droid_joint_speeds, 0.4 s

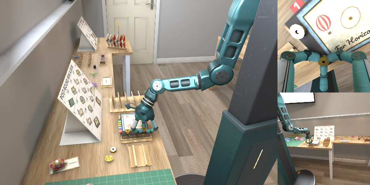R joints -64 -1 78 33 -50 124, 186 315 27, 0 0 -100, 24 -97 0, 20, tips 0 -19 135, 16 9 135, -15 9 135. Torso joints 826. Base. Camera -529 586 709, 81 -27 -52, -31 -95 1

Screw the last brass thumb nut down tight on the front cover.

[-0.19, -0.08, 0.08, -0.70, 0.37, 1.24, 0.97, 0.000, 0.000, 0.000, 0.000, 0.000, 0.000, 0.000, 0.000, 0.000, 0.000, 0.000, 0.000, 0.000]
